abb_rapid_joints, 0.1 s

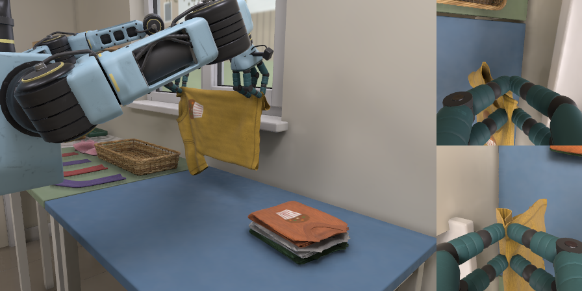R joints 116 23 -97 66 -86 84 43, 635 -136 335, 42 0 -91, -91 1 -42, 0, tips 18 -10 128, 19 5 127, -19 8 128, -19 -8 129. L joints 114 33 -94 68 -89 86 34, 640 211 335, 42 -1 -91, 91 -1 42, 0, tips 19 5 131, 19 -4 132, -19 -8 130, -19 9 130. Torso joints 638. Base. Camera -124 -758 392, 69 69 -21, 71 -70 1
T_ROB_R: MoveAbsJ [116.4,23.5,-97.3,66.3,-86.4,84.3,43.3], vmax, fine, tool0;
T_ROB_R: g_MoveTo 0.0;
T_ROB_R: Set_thumb [18.2,-10.3,128.2];
T_ROB_R: Set_index [18.6,5.4,127.0];
T_ROB_R: Set_middle [-18.6,7.7,128.1];
T_ROB_R: Set_ring [-18.6,-8.4,128.8];
T_ROB_L: MoveAbsJ [114.2,33.2,-93.7,68.0,-88.6,85.7,34.2], vmax, fine, tool0;
T_ROB_L: g_MoveTo 0.0;
T_ROB_L: Set_thumb [19.0,5.2,131.3];
T_ROB_L: Set_index [18.6,-4.2,132.1];
T_ROB_L: Set_middle [-18.6,-7.9,129.8];
T_ROB_L: Set_ring [-18.6,9.1,130.1];
Set_torso [638.1];
Set_base [0.0,0.0,0.0];

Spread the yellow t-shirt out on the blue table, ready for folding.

T_ROB_R: Set_thumb [18.4,5.7,120.2];
T_ROB_R: Set_index [18.6,-16.2,113.9];
T_ROB_R: Set_middle [-18.6,-16.7,113.0];
T_ROB_R: Set_ring [-18.6,17.0,113.3];
T_ROB_L: Set_thumb [18.9,-17.3,117.3];
T_ROB_L: Set_index [18.6,30.6,107.2];
T_ROB_L: Set_middle [-18.6,20.9,111.2];
T_ROB_L: Set_ring [-18.6,-20.4,111.1];
Set_base [-0.1,0.0,0.0];
